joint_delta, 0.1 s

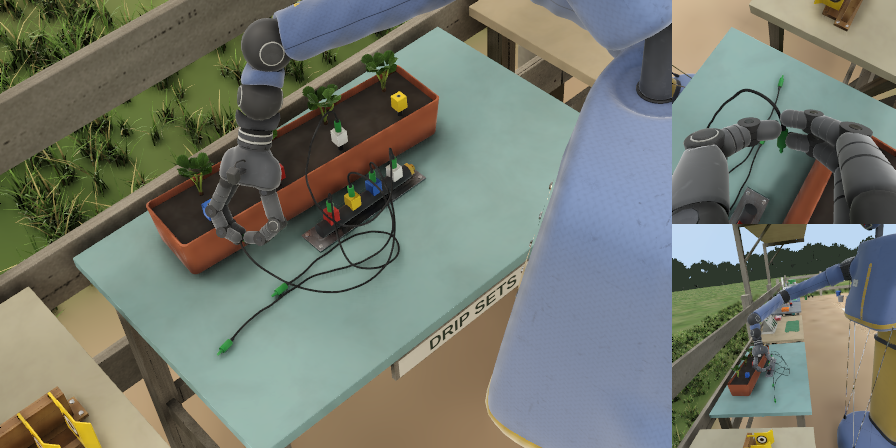R joints 69 38 -87 88 -60 7 128, 788 -73 155, -6 51 -86, 99 16 2, 1, tips 0 -15 158, 15 5 160, -15 13 161. Torso joints 915. Base. Camera -219 844 1622, 44 -52 -73, -82 -56 -10

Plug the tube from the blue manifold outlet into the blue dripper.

R413569580556626469605499t500507496i500495497m500492496 B500500500
